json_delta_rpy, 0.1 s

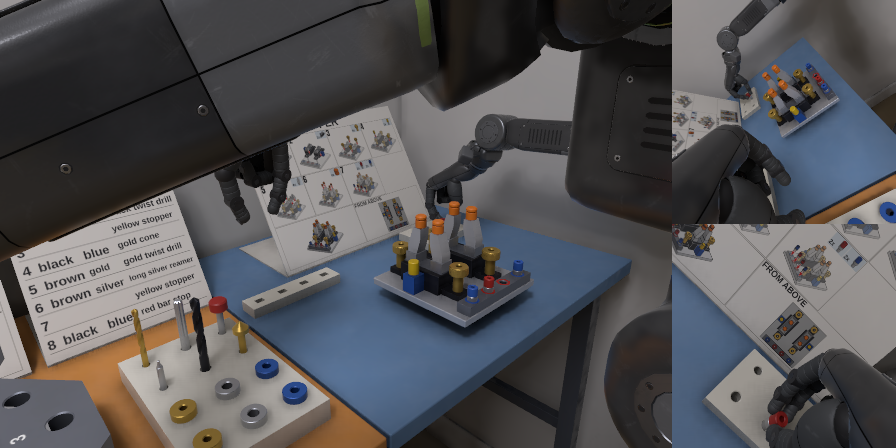R 633 -232 47, 0 0 -100, 93 38 0, 7, tips 15 35 124, 24 56 125, 6 57 125, -10 40 63, -21 39 57. L 361 264 250, 0 1 -100, -26 96 1, 14, tips 15 -26 124, 15 -67 126, 6 -43 74, -10 -40 66, -21 -39 59. Base. Camera -147 421 425, 84 -42 -36, -46 -89 -4

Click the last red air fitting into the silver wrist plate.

{"right": {"position": {"x": -8.0, "y": 3.2, "z": 17.5}, "rotation": {"roll": -0.2, "pitch": -0.1, "yaw": 0.5}, "grip": 0.00, "ring": {"ring_x": 0.0, "ring_y": 0.0, "ring_z": -1.5}, "little": {"little_x": 0.5, "little_y": 0.0, "little_z": -1.3}}}
